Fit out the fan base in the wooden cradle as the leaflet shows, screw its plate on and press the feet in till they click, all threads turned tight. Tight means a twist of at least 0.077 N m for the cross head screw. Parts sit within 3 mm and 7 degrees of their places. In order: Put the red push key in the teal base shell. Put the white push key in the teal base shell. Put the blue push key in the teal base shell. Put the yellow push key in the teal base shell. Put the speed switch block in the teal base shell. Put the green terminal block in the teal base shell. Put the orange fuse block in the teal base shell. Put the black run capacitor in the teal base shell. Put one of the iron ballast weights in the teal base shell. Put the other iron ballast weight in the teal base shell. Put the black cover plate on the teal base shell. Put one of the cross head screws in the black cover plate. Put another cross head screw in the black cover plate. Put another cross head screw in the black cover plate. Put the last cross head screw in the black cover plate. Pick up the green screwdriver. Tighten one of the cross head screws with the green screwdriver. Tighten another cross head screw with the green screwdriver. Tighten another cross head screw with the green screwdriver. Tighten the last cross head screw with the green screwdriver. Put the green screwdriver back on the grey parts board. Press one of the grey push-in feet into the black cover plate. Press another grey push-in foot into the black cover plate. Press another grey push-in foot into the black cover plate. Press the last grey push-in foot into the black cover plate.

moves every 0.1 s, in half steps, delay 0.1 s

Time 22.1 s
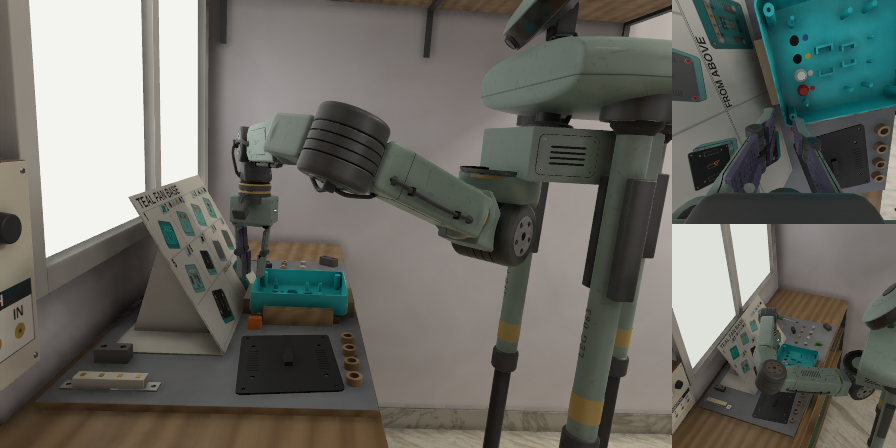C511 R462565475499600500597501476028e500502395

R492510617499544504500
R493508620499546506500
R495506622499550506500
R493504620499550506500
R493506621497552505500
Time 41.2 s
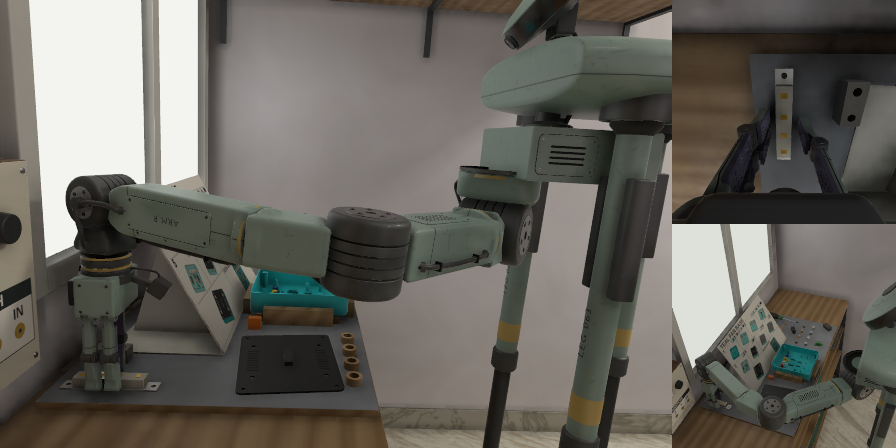C511 R425585399500600500495500600036e512529374

hold
R500500500500500500474
hold
hold
hold
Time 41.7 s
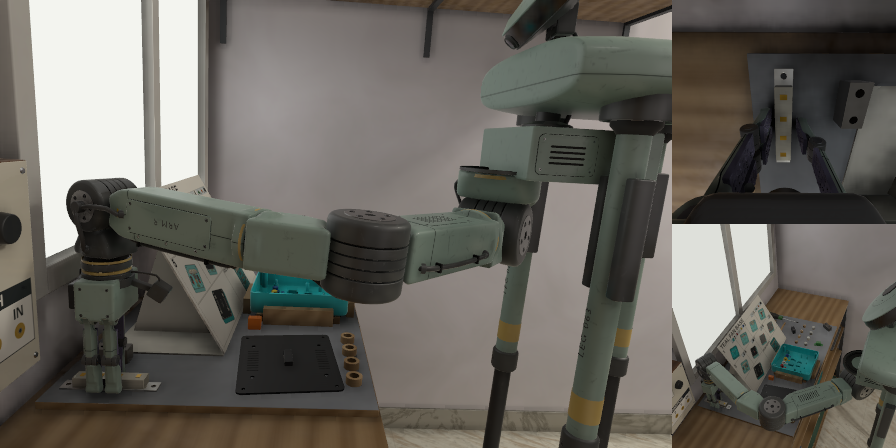C511 R425586399500600500495500600024e512529374

hold
hold
hold
hold
hold
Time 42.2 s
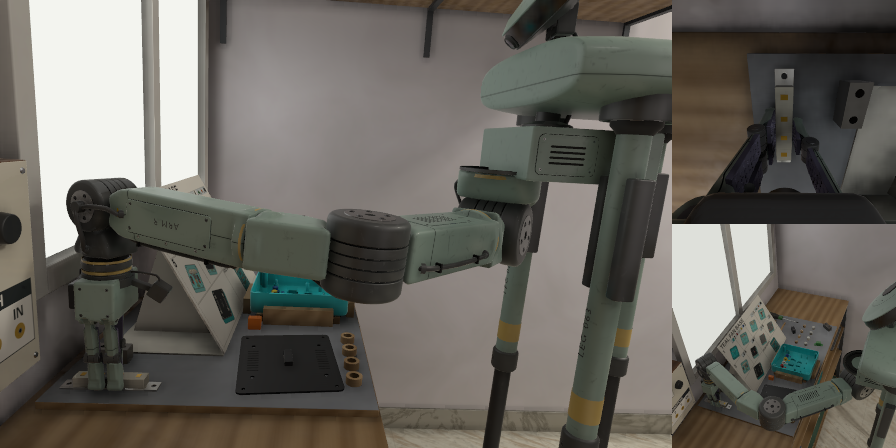C511 R425586399500600500495500600019e512529374

hold
R510468500500494500500
R524434501500486500500
R551418503500476500500e539466474
R576424507500466500500e554472463
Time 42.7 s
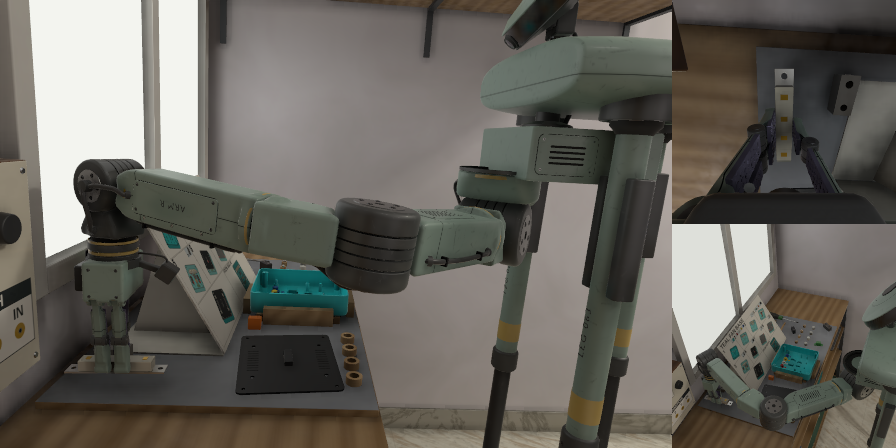C511 R431574400500600500485500599019e516524371

R595442513500462500500
R608462522502458498500
R611484535503458497500
R603496552503456497500
R585502577500454498500
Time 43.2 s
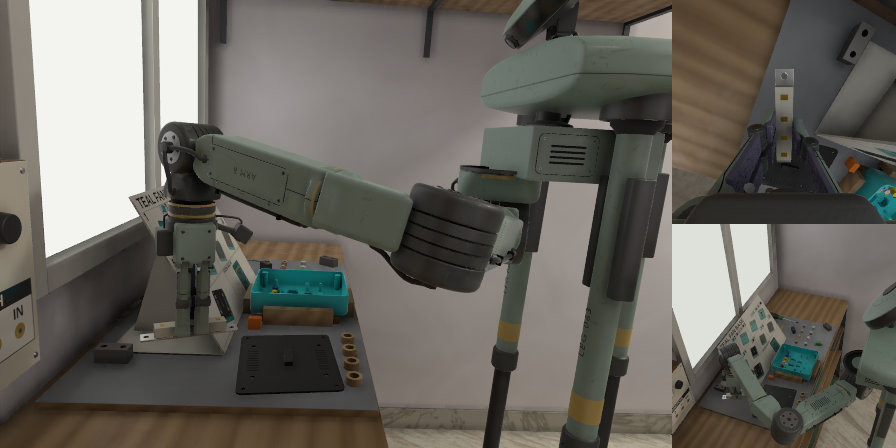C511 R458565407499600500449500586019e534520360

R558504597500456498500
R530504613502456498500
R508502621502454498500
R493502620502454498500
R487502622502454500500
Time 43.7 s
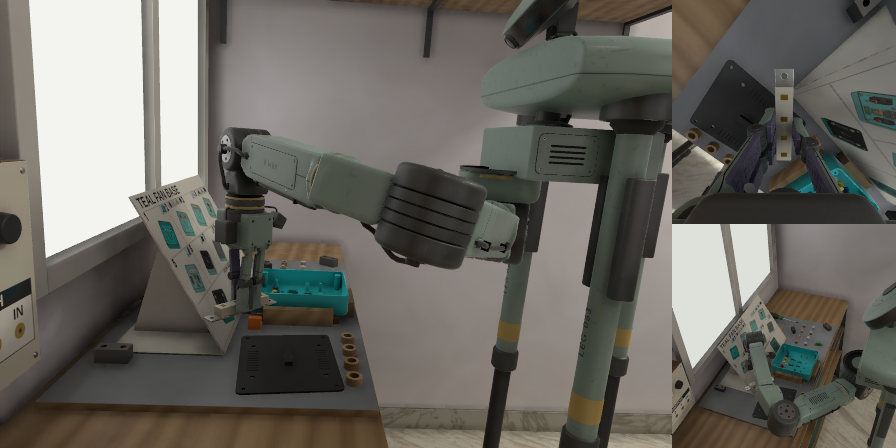C511 R465566437500600499418501557019e522514368

R485500620502456502500
R489498621502456502500
R495498620502456500500
R500498619502458500500
R513498616502460500500
